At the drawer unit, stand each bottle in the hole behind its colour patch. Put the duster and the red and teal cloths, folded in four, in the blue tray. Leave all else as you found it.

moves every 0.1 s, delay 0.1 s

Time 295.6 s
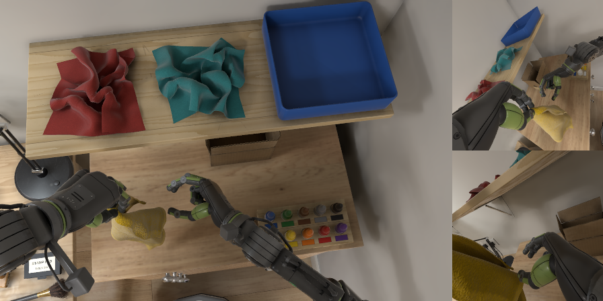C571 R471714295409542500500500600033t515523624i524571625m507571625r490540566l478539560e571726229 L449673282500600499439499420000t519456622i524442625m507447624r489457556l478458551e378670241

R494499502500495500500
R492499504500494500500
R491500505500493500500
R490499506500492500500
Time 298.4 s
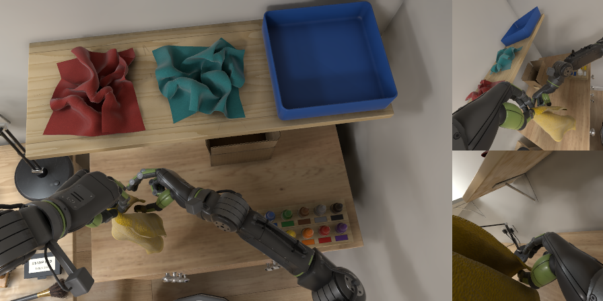C571 R450719298413541473470500595033t515523624i524571625m507571625r490540566l478539560e559722246 L449673282500600499439499420000t519456622i524442625m507447624r489457556l478458551e378670241

hold
hold
hold
hold
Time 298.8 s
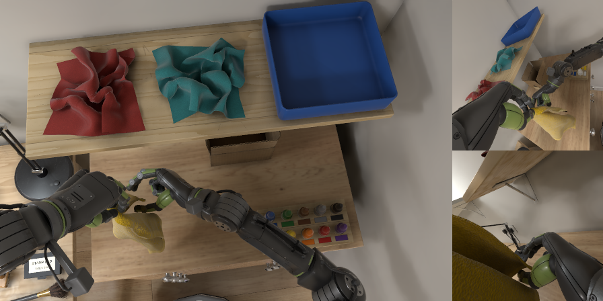C571 R450719298413541473470500595033t515523624i524571625m507571625r490540566l478539560e559722246 L449673282500600499439499420000t519456622i524442625m507447624r489457556l478458551e378670241

hold
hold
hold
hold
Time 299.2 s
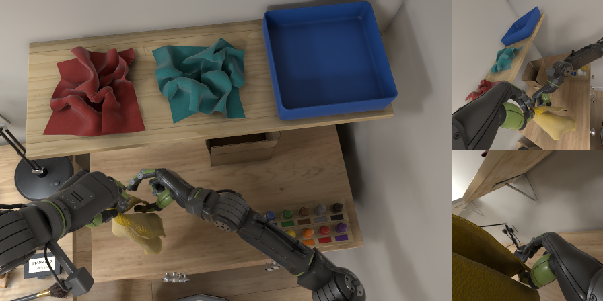C571 R450719298413541473470500595033t515523624i524571625m507571625r490540566l478539560e559722246 L449673282500600499439499420000t519456622i524442625m507447624r489457556l478458551e378670241

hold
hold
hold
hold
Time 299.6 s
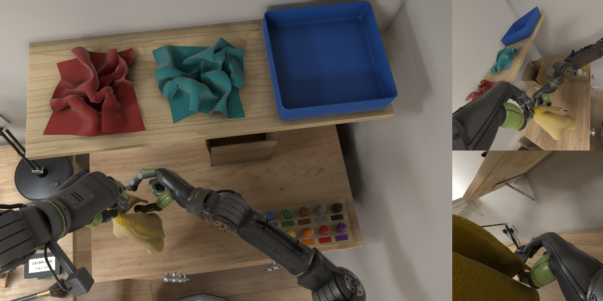C571 R450719298413541473470500595033t515523624i524571625m507571625r490540566l478539560e559722246 L449673282500600499439499420000t519456622i524442625m507447624r489457556l478458551e378670241

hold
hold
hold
R499498499t500505500i500495500m500495500
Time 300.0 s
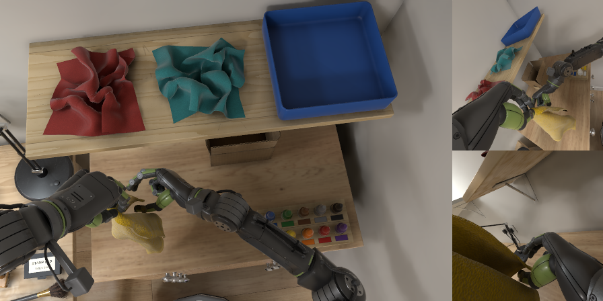C571 R450719298413541473470500595033t515523624i524571625m507571625r490540566l478539560e559722246 L449673282500600499439499420000t519456622i524442625m507447624r489457556l478458551e378670241

R498498499
R498498498t500505500i500495500m500495500
Rt500504500i500495500m500495500
R499499498t500504500i500495500m500495500
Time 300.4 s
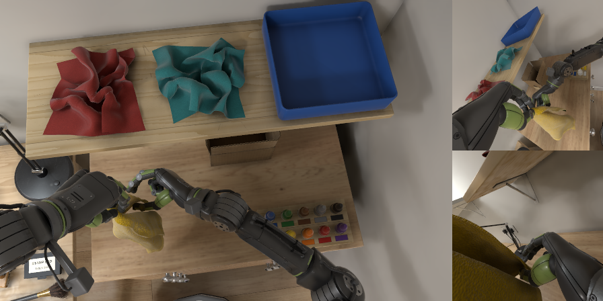C571 R449719298413541473470500595022t515528624i524566625m507565625r490540566l478539560e559723246 L449673282500600499439499420000t519456622i524442625m507447624r489457556l478458551e378670241

R499499499t500504500i500494500m500495500
Rt500504500i500494500m500495500
Rt500504500i500494500m500495500
Rt500504500i500494500m500495500
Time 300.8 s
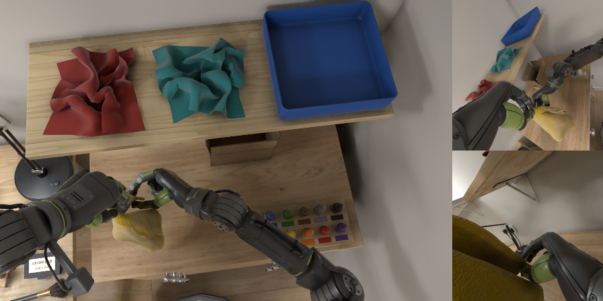C571 R449719298413541473470500595011t515533624i524558626m507559625r490540566l478539560e559723246 L449673282500600499439499420000t519456622i524442625m507447624r489457556l478458551e378670241

Rt500505500i500494500m500495500
Rt500505500i500494500m500495500
Rt500505500i500493499m500495500
Rt500506499m500494499
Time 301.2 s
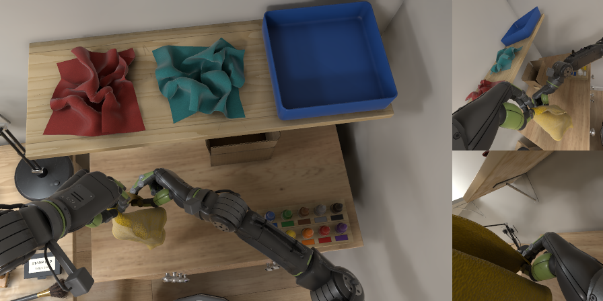C571 R449719298413541473470500595001t515536625i524552626m507553626r490540566l478539560e559723246 L449673282500600499439499420000t519456622i524442625m507447624r489457556l478458551e378670241

Rt500507499m500493499
Rt501516495i497492497m499493496r500500499l500500499
Rt502528490i495487495m498488493r500500497l501500497
Rt504536483i494483492m497484490
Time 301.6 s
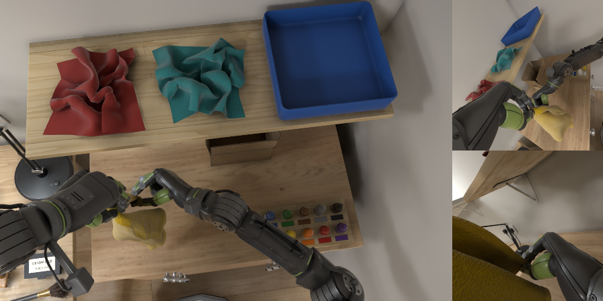C571 R449719298413541473470500595000t515536626i525549625m507551626r490540566l478539559e559723246 L449673282500600499439499420000t519456622i524442625m507447624r489457556l478458551e378670241

Rr500500497l501500497
Ri494483492r500500497
Rr500500497l500500498
Rr500500497l500500498
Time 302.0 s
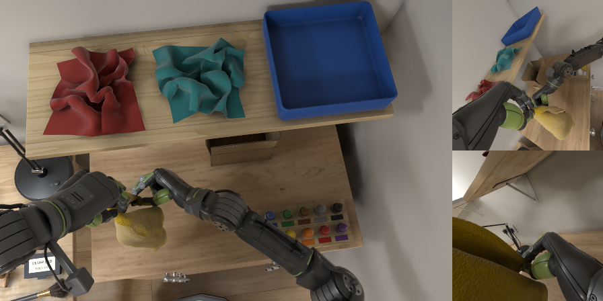C571 R449719298413541473470500595000t515537625i524550626m507551626r490540562l479540556e559723246 L449673282500600499439499420000t519456622i524442625m507447624r489457556l478458551e378670241

Rt504535484r500500497l500500498
Rl500501498
Rr500501498l500501498
Rl500501498
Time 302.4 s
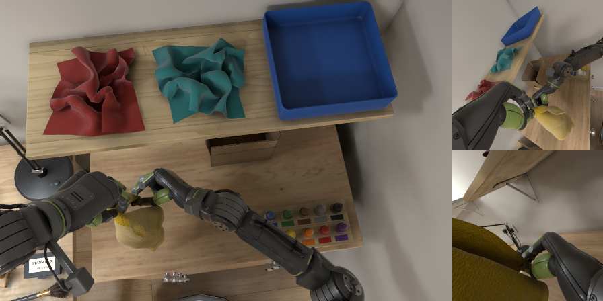C571 R449719298413541473470500595000t515537625i525549625m507551626r490540559l479540553e559723246 L449673282500600499439499420000t519456622i524442625m507447624r489457556l478458551e378670241

Rr500501498
Rr499501499l500501499
Rr499501499l500501499
Rr500502499
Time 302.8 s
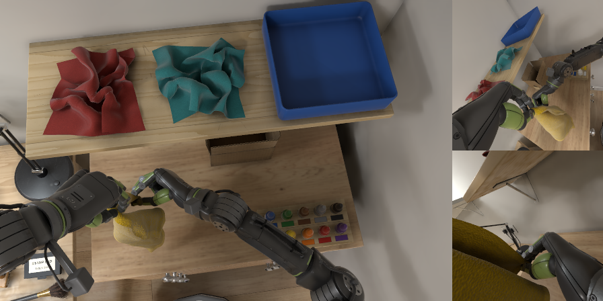C571 R449719298413541473470500595000t515537626i525549625m507551626r490541557l478541551e559723246 L449673282500600499439499420000t519456622i524442625m507447624r489457556l478458551e378670241

hold
hold
hold
hold
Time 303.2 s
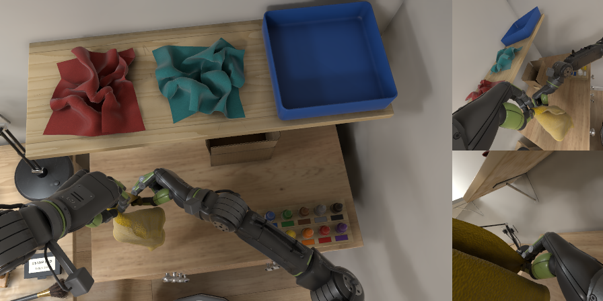C571 R449719298413541473470500595000t515537626i525549625m507551626r490543556l478542551e559723246 L449673282500600499439499420000t519456622i524442625m507447624r489457556l478458551e378670241

hold
hold
hold
hold
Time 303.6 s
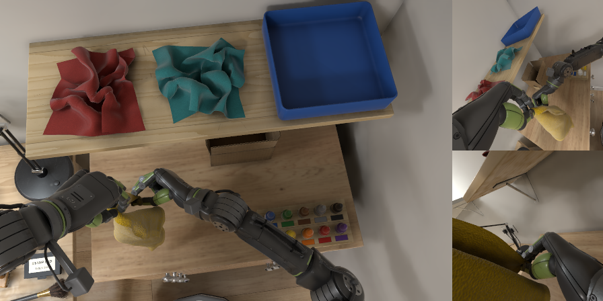C571 R449719298413541473470500595000t515537625i525549625m507551626r490543556l478542551e559723246 L449673282500600499439499420000t519456622i524442625m507447624r489457556l478458551e378670241

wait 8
R501499499
R503498498501499499500 L499499498500501500500
R506498498501499498500 L499499497
R508498498502499497500 L499499497
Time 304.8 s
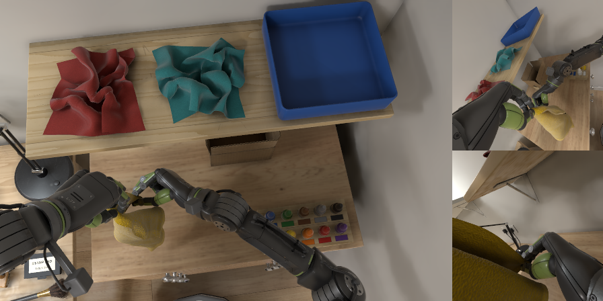C571 R450719298413542472469499595000t515537626i525549625m507551626r490543556l478542551e559722246 L449673281500600499439499421000t519456622i524442625m507447624r489457556l478458551e378670241

R511497498503498496500 L498499496500501500500
R513496498503497495500 L498499495
R516496497503497494500 L497499495500501500500
R518496496503497493500 L497500495500502500500
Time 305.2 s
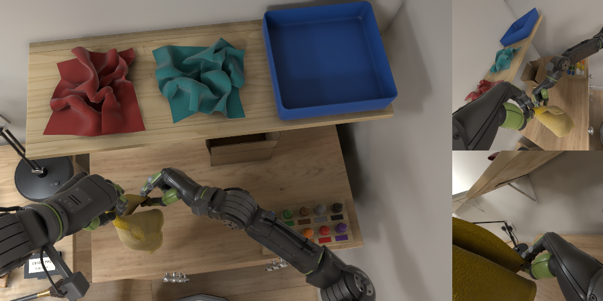C571 R455718297417548471466498594000t515537626i525549625m507551626r490543556l478542551e563719247 L449673280500600499438499422000t519456622i524442625m507447624r489457556l478458551e377670240

R519494496504497493500 L497501494
R520493496504496492500 L497502494500502500500
R521492494505496491500 L496503493501502500500
R521491493505496491500 L496503493501502500500
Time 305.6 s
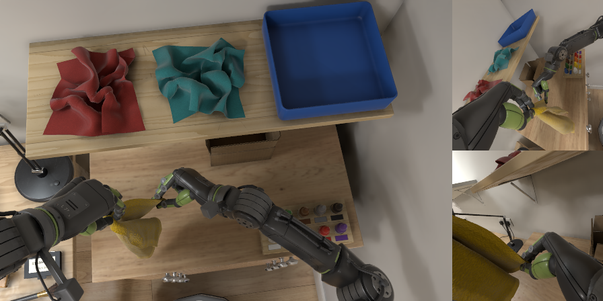C571 R464717296425559471462497592000t515537626i525549625m507551626r490543556l478542551e570713247 L447674278500600499436499423000t519456622i524442625m507447624r489457556l478458551e376672239

R521490492505496491500 L496504493500502500500
R521489492505496491500 L495506493500502500500
R520488491505495491500 L495507493500502500500
R520487490505495490500 L495508493500502500500
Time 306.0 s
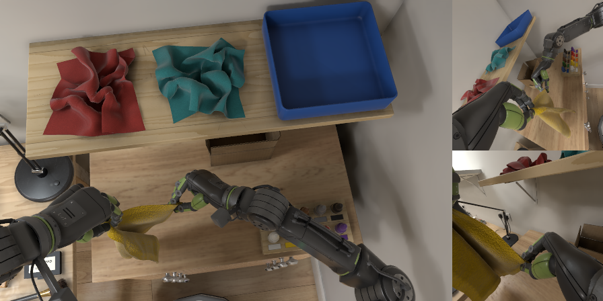C571 R474713293435571472456495590000t515537626i525549625m507551626r490543556l478542551e577706247 L446677276500600500434499425000t519456622i524442625m507447624r489457556l478458551e373674237

R518488489505496490500 L496509493500502500500
R516487488505496490500 L495510492500502500500
R514487487505495490500 L495511492500502500500
R513487487505495490500 L495512493500502500500
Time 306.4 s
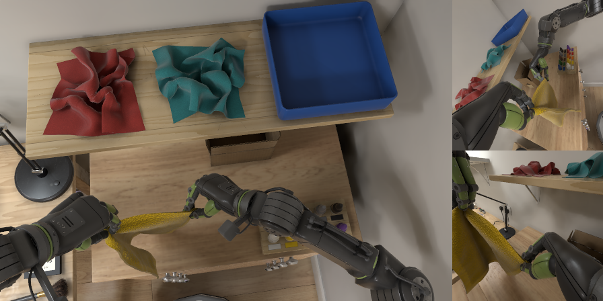C571 R482708289448581474449495586000t515538626i525549625m507551626r490543556l478542551e583698247 L444681273500600499431499427000t519456622i524442625m507447624r489457556l478458551e371678234

R511488486505496491500 L495513494500502500500
R508488486504496491500 L496514494500502500500
R507489487504496491500 L496514493500502500500
R505490487504496492500 L495514493500502500500
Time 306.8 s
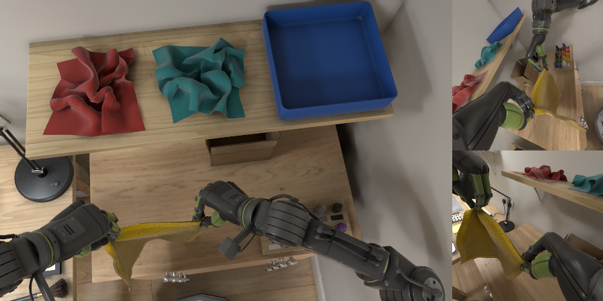C571 R487704283461589477444497582000t515538625i525549625m507551626r490543556l478542551e585693247 L443688271500600499429499430000t519456622i524442625m507447624r489457556l478458551e368682231

R503491487504496492500 L495514494500502500500
R502492488504496493500 L496513495
R501493489503497494500 L497512495501501500500
R500494490503498495500 L497511496
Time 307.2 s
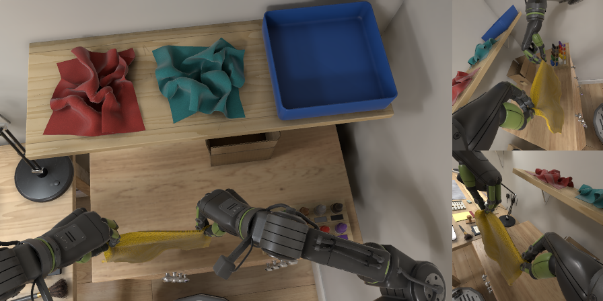C571 R489700278473594481439498579000t515538625i526549625m507551626r490543556l478542551e584689250 L441694269500600499427500431000t519456622i524441625m507447624r489457556l478458551e366687227

R500495492503498495500 L496509496500501501500
R499496493502498496500 L496508497
R499498495 L497505498
R500498497500499499500 L498503498500500500500
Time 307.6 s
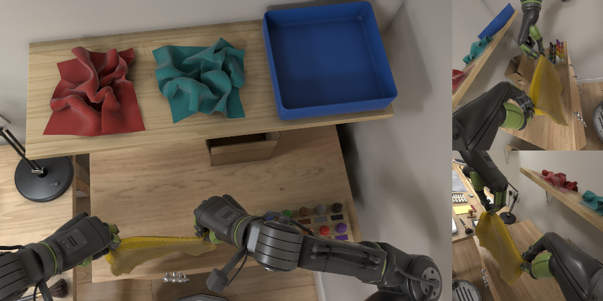C571 R489699275479596483437500577000t515538625i526549625m507551626r490543556l478542551e582688253 L440698267500600500426500432000t519456622i524441626m507447624r489457556l478458551e364689225

hold
hold
R500499499
hold
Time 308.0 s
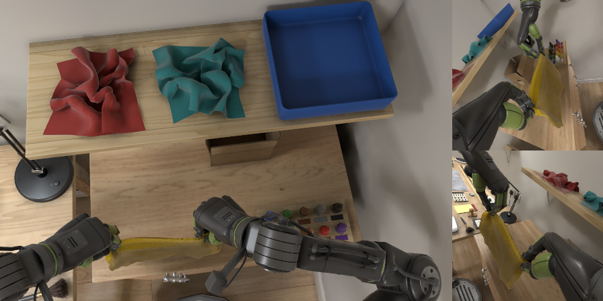C571 R489699275480597483436500577000t515538625i526549625m507551626r490543556l478542551e581687253 L441699267500600500426500433000t519456622i524441626m507447624r489457556l478458551e364690224

hold
hold
hold
hold
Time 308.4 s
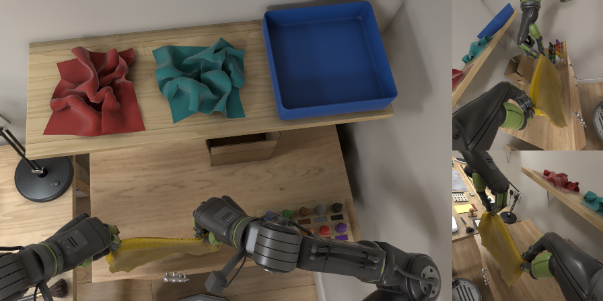C571 R489699275480597483436500577000t515538625i526549625m507551626r490543556l478542551e581687253 L441699267500600500426500433000t519456622i524441626m507447624r489457556l478458551e364690224

hold
hold
hold
hold
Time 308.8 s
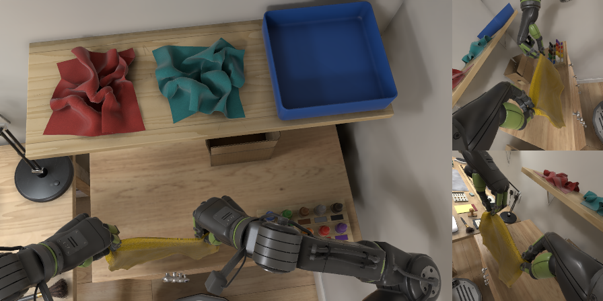C571 R489699275480597483436500577000t515538625i526549625m507551626r490543556l478542551e581687253 L441699267500600500426500433000t519456622i524441626m507447624r489457556l478458551e364690224

hold
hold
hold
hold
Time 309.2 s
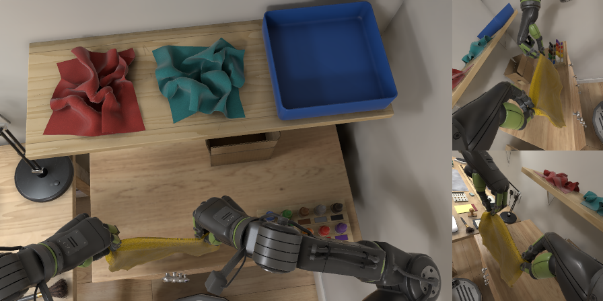C571 R489699275480597483436500577000t515538625i526549625m507551626r490543556l478542551e581687253 L441699267500600500426500433000t519456622i524441626m507447624r489457556l478458551e364690224

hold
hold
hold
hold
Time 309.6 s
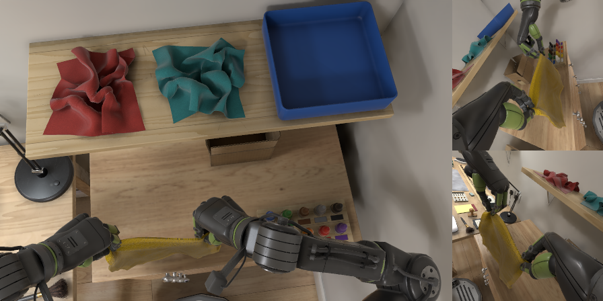C571 R489699275480597483436500577000t515538625i526549625m507551626r490543556l478542551e581687253 L441699267500600500426500433000t519456622i524441626m507447624r489457556l478458551e364690224

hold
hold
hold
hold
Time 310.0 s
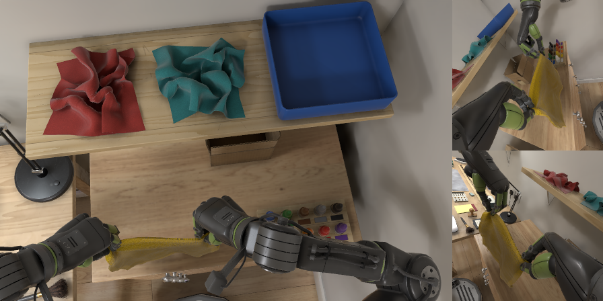C571 R489699275480597483436500577000t515538625i526549625m507551626r490543556l478542551e581687253 L441699267500600500426500433000t519456622i524441626m507447624r489457556l478458551e364690224

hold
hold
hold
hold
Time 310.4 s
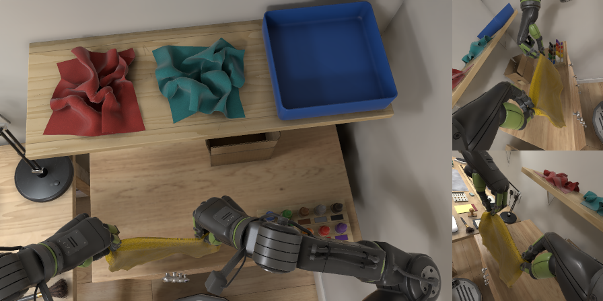C571 R489699275480597483436500577000t515538625i526549625m507551626r490543556l478542551e581687253 L441699267500600500426500433000t519456622i524441626m507447624r489457556l478458551e364690224

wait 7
R500502501 L498503502
R500506504501501500500 L498507504
R499511507 L497511507
R498515510500502499500 L497515510
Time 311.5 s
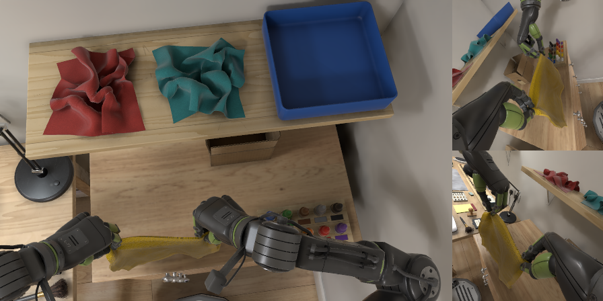C571 R489700276480597484436500577000t515538625i526549625m507551626r490543556l478542551e581688253 L440700268500600500426500433000t519456622i524441626m507447624r489457556l478458551e364691224

R497519515500502499500 L496519515
R497521519501502499500 L496521520
R496520523502503499500 L496521524
R496520526502503499500 L495520526
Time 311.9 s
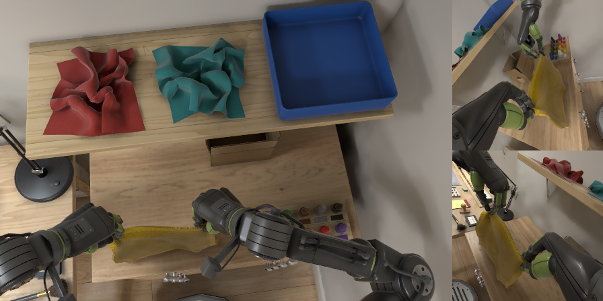C571 R488708282482597485438501579000t515538625i526549625m507551626r490543556l478542551e580692253 L440708275500600500426500433000t519456622i524441625m507447624r489457556l478458551e365695223

R496520527501503499500 L495520527
R497520527501503499500 L495521527
R497522525502503499500 L495522525
R497524524502503499500 L495523524
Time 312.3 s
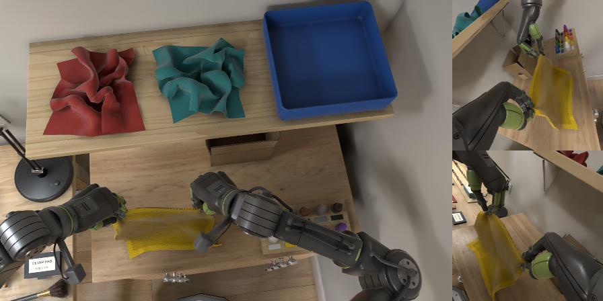C571 R486717294483598487442501581000t515538625i526549625m507551626r490543556l478542551e576696255 L438717286500600499426500433000t519456622i524441625m507447624r489457556l478458551e368698224

R497523522502502499500 L496523522
R497522520501502499500 L496522520
R497518516501502499500 L496518516
R498514513501502499500 L497514513
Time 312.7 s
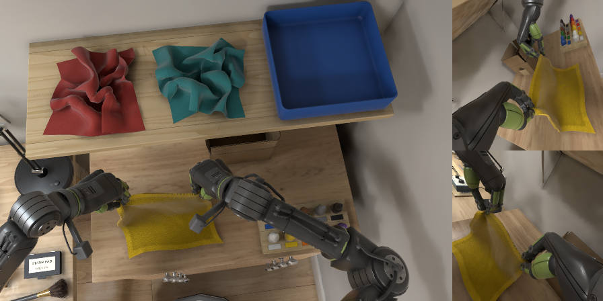C571 R485727304484598489445500583000t515538625i526549625m507551626r490543556l478542551e572700256 L437727296500600499426500433000t519456622i524441625m507447624r489457556l478458551e372701226

R499510508e496501502 L497510509
R500506505501501500500 L498506505
R500502503 L499503502
hold
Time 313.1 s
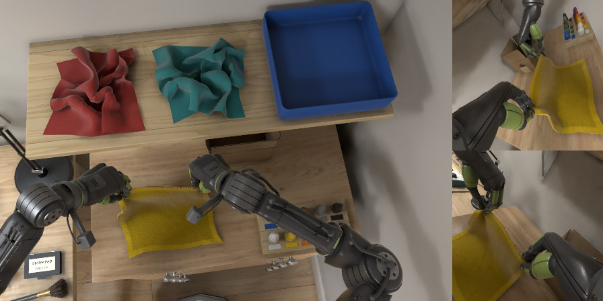C571 R484732308485598490446500584000t515538625i526549625m507551626r490543556l478542551e570701256 L436732301500600500426500433000t519456622i524441625m507447624r489457556l478458551e374703227

hold
hold
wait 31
R501500497501500500500 L499499497
R501501494502500500500 L500500494502499501500
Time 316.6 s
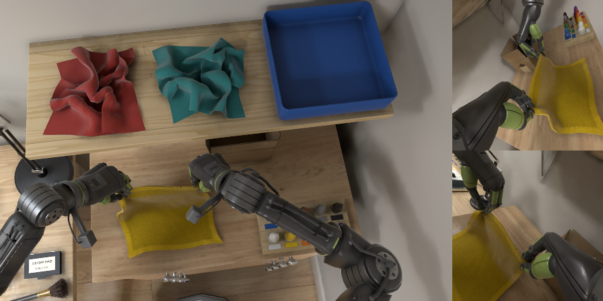C571 R484732308485599491446500584000t515538625i526549625m507551626r490543556l478542551e570701256 L436733301500600500426500433000t519456622i524441625m507447624r489457556l478458551e374703227

R502502491503500500500 L500502491503499501500
R502503488504500500500 L501503488503499500500
R502504484505500500500 L502504485504499500500e491504488
R503505482506500500500 L503505482505499501500
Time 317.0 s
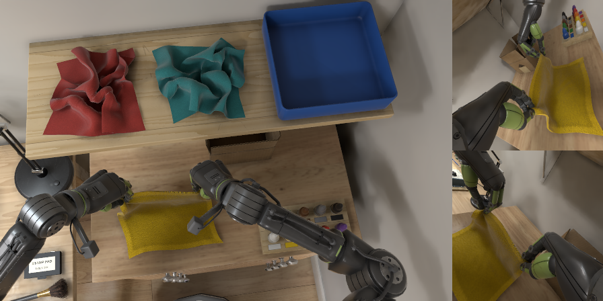C571 R485734305486599496446496584000t515538625i526549625m507551626r490543556l478542551e572702254 L437734297500600504427503432000t519456622i524441625m507447624r489457556l478458551e372705224

R504507481506500500500 L503506481506498501500
R504508481506500500500 L504508481506498501500
R504508481507500499500 L504509481506498501500
R504508481507499499500 L504509481506498501500
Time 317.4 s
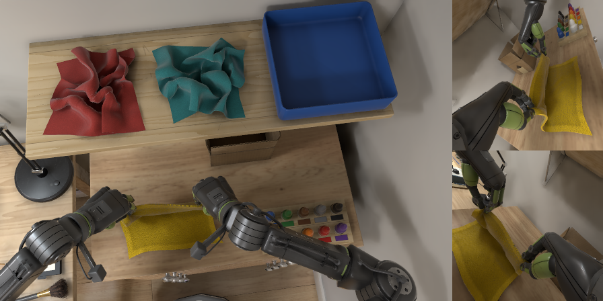C571 R486737297486599505446488583000t515538625i526549625m507551626r490543556l478542551e577704249 L439737290498599513428508431000t519456622i524441625m507447624r489457556l478458551e369708217

R504509481507499500500 L503509481506499501500
R504510482506500500500 L504509482506499500500
R504511483506500499500 L503510483506498500500
R504512484507500499500 L503512483506498501500
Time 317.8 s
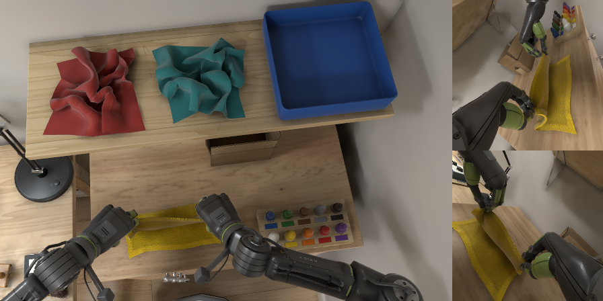C571 R488741290487598515446480582000t515538625i526549625m507551627r490543556l478542551e581706242 L441741282498598522430514430000t519456622i524441625m507447624r489457556l478458551e367712210

R504512484507499500500 L503513484506499501500
R503512484507499500500 L503514484506499501500
R503512486506500499500 L503513486506499501500
R503512488506500499500 L503512488506498501500
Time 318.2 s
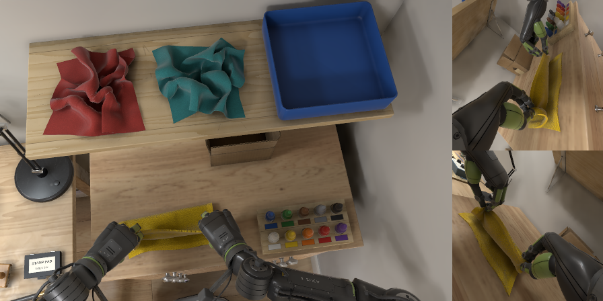C571 R490747284487596525445472579000t515538625i526549625m507551627r490543556l478542551e584709235 L442747276496595530431519431000t519456622i524441626m507447624r489457556l478458551e366717202

R502512492505500500500 L502511491505499500500
R502510494504500500500 L501510494503499500500
R501507496 L500507497502499501500
R501504497502499500500 L500504498
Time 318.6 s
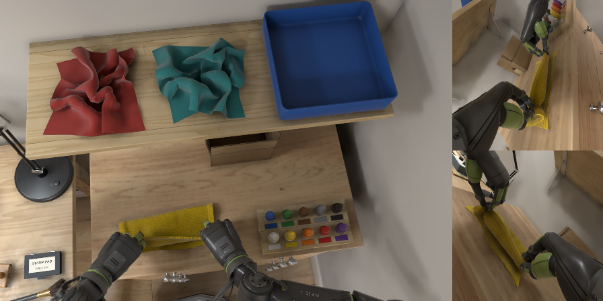C571 R491752281488594532445467577000t515538625i526549625m507552627r490543556l478542551e585712230 L443752273495593536432523431000t519456622i524441626m507447624r489457556l478458551e367721195

L500501498501500500500
hold
hold
hold
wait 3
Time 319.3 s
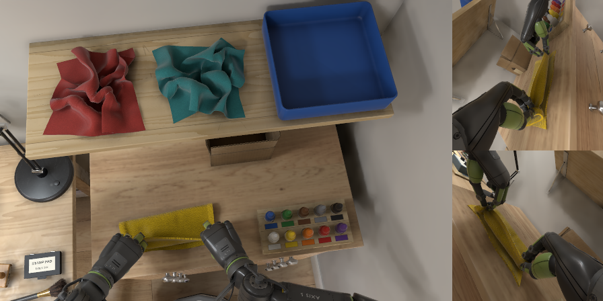C571 R491753281488594533444466576000t515538625i526549625m507552627r490543556l478542551e585713229 L443753273495593537432524431000t519456622i524441626m507447624r489457556l478458551e368722194

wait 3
R500495501 L499494502
R499490503 L498488505
R498484506 L497481509
R497480508e497493513 L496475513
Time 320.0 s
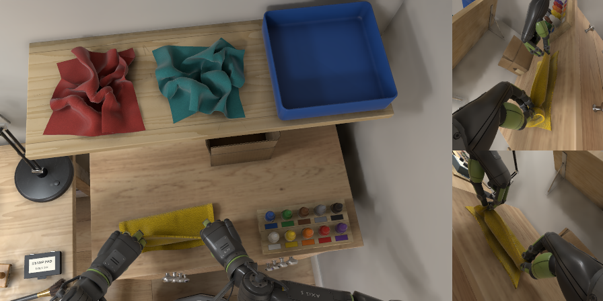C571 R490750282488594533444466576000t515538625i526549625m507551627r490543556l478542551e585712230 L443750274495593537432524431000t519456622i524441626m507447624r489457556l478458551e368721196

R496478513e496492517 L494472521
R496477517 L493473527
R496480518 L494477528
R496484515 L495482524
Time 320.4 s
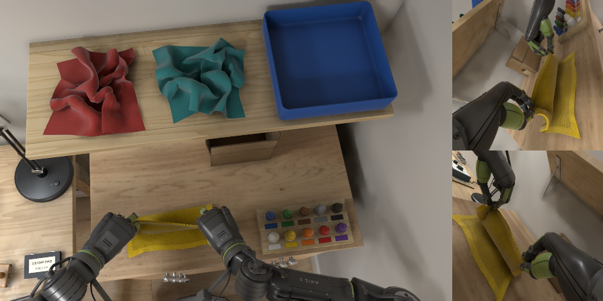C571 R489741288487594533444466576000t515538625i526549625m507552627r490543556l478542551e584710236 L441739284495593537432524431000t519455622i524441626m507447624r489457556l478458551e367717204

R498489510 L496487516
R499492506 L497491509
R500498500 L498498502
R501504495 L499504496
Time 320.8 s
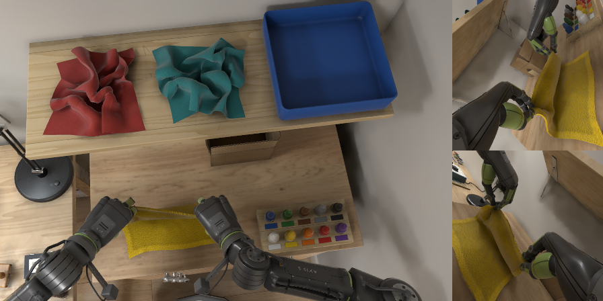C571 R488737293487594533444466576000t515538625i526549625m507551627r490543556l478542551e582708240 L440735291495593537432524431000t519455622i524441626m507447624r489457556l478458551e368714210

R503510491 L501511490
R504515488 L502515487
R504519486 L503519485
R504522485 L503522484
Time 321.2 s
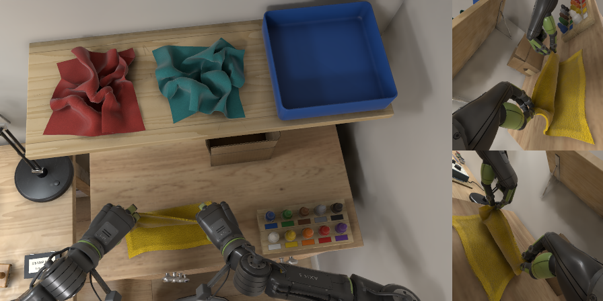C571 R489742289487594533444466576000t515538625i526549625m507551627r490543556l478542551e583710237 L441740287495593537432524431000t519455622i524441626m507447624r489457556l478458551e368716207

R504521486 L502522486
R503517489 L502517489
R502512492 L501512492e500503493
R502508495 L500508495e499500496
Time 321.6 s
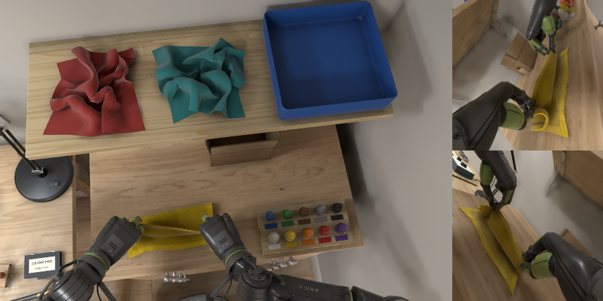C571 R490750284487594533444466576000t515538625i526549625m507551627r490543556l478542551e584712232 L442749281495593537432524431000t519456622i524441626m507447624r489457556l478458551e369720201

hold
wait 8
L499499499
R500497500499500500500 L499496501
R499493502498500500500 L498493503499500500500
